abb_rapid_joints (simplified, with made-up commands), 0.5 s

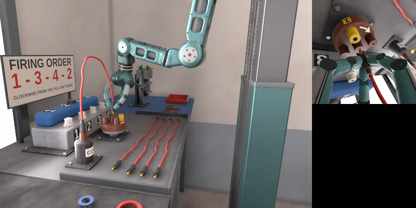R joints 9 2 102 -8 -94 -95, 427 6 927, 18 50 -85, -1 86 51, 12, tips 0 -13 150, 14 8 151, -13 8 151. Torso joints 835. Base. Camera 98 814 1130, 19 -96 -22, -98 -19 2
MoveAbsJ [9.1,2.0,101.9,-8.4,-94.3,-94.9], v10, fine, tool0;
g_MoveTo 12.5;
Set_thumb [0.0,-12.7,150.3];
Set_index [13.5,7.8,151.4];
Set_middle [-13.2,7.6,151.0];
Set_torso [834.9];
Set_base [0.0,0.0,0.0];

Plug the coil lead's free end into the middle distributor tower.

MoveAbsJ [6.7,2.5,100.6,-11.9,-94.6,-93.3], v30, fine, tool0;
g_MoveTo 0.0;
Set_thumb [0.0,-10.5,149.3];
Set_index [0.6,2.8,144.4];
Set_middle [-1.2,5.7,145.1];
Set_base [-0.1,0.0,0.0];
